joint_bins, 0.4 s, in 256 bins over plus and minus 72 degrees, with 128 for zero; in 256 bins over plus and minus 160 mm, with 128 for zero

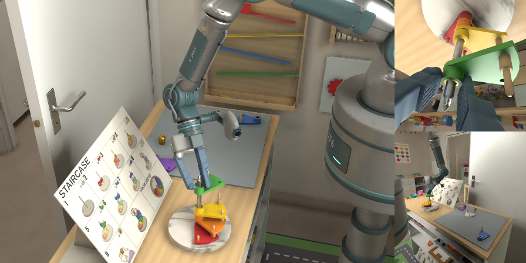R joints 13 62 95 -135 -53 29, 538 26 172, -16 61 -78, -98 -21 4, 25. Torso joints 391. Base. Camera 711 1055 1044, -12 -82 -56, -99 15 -1

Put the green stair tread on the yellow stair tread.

128 133 125 129 130 126 1 128 128 128 128
